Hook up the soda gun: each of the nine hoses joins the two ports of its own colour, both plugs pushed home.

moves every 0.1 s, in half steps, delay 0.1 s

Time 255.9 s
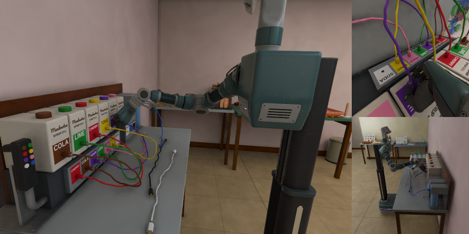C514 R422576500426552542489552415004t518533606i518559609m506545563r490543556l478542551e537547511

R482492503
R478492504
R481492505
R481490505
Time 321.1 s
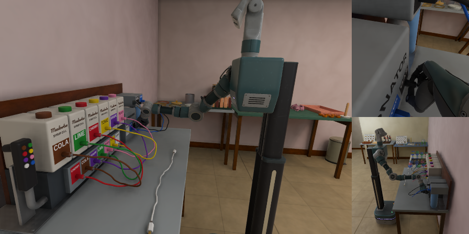C514 R431607582446584497516514598002t514535605i518559608m506545563r490543556l478541551e535565544

R504496499t504507497i502492494m500499505r500500503l501498502
R504496499t503496501i500505498m500501507r500498507l501498505
R503492497t502493500i499510499m500499509r500497508l501498507
R515474499t501489502i498510500m500499507r500498507
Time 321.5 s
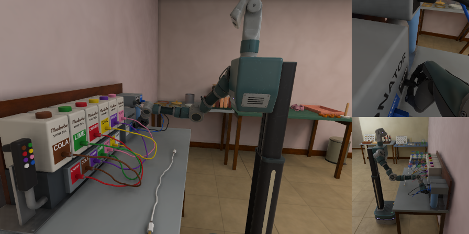C514 R431607582446584496514514598006t517533605i518562607m506545568r490542560l479539555e536566544

R532458499502498499500t500492501r500499506l500500503e526504524
R546446491506492493500t500497501i500502500r500500503
R550446479510482488500i500499500r500500501l500500501
R544458468515476484500r500500499
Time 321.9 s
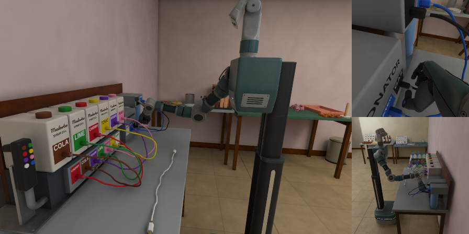C514 R438597581449586496511510599018t517524606i517570608m506544574r490540567l479539559e544567550

R536472465518474480500
R533478464518474480500
R533480464516474481500
R536480465516474481500
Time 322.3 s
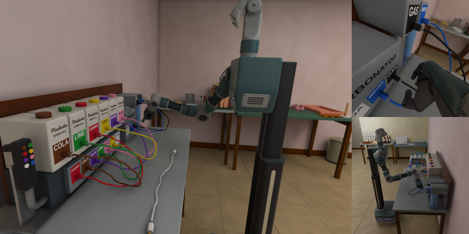C514 R447592574462592499492497600017t517525607i517569608m506544574r490540566l479539559e550567554

R535486463516474481500
R536494460518474480500e521492520
R537502456518474480500e521492520
R537506456516474481500
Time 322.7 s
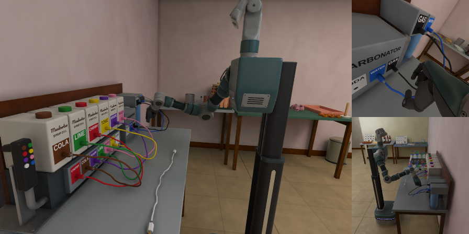C514 R456590565477597507469486594017t517525607i517569608m506544574r490540566l479539559e555566558

R537506456516474481500
R537506456518474480500
R537508456518474480500
R537508456517474483500
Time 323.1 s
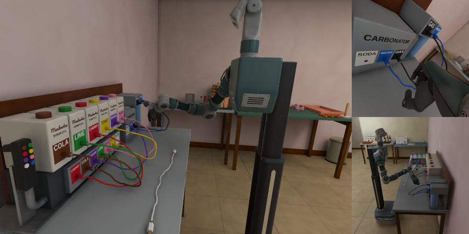C514 R464592557487598515451480585017t517525607i517569608m506544574r490540566l479539559e558565561

R537508456517476483500
R539508455516476481500
R539508455516474481500
R539508455518474480500
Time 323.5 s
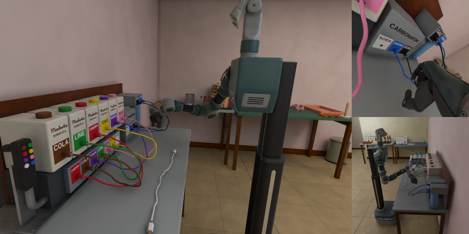C514 R472594548497596526433478571017t517525607i517569608m506544574r490540566l479539559e561565562

R539508455518474480500
R536508454516474481500e500494506
R539510455516474481500
R539510455518474480500
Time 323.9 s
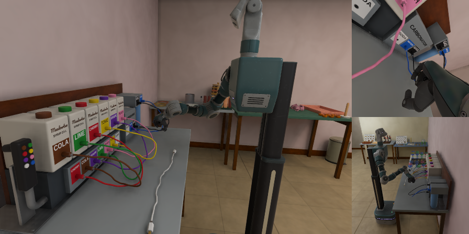C514 R480595539503592539417481553017t517525607i517569608m506544574r490540566l479539559e561564563

R540510455518476480500
R540512448516476481500
R543516439516474481500
R546524425517476483500
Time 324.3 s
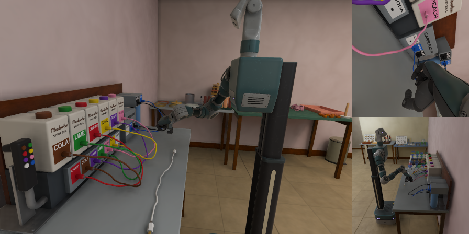C514 R489598529507585552407488533017t517525607i517569608m506544574r490540566l479539559e560567560

R549528417515478483500
R545526421513480484500e485524461
R537522434510484488500
R525516454508490493500e500522468
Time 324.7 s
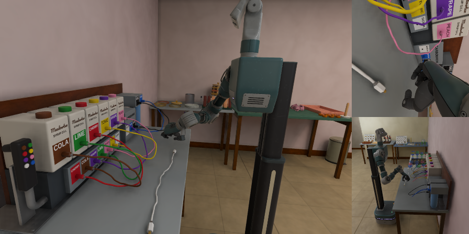C514 R499603513507578563401496516017t517525607i517569608m506544574r490540566l479539559e557572551

R518510469504494494500e513524472
R511504483
hold
R501500497
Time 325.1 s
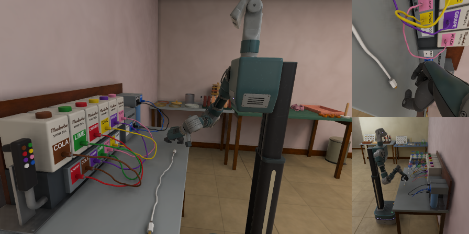C514 R502605508507576565401499512017t517525607i517569608m506544574r490540566l479539559e559576547

hold
R501502497
R502514499e518508495
R502528499e534516489
R501542502e545520483
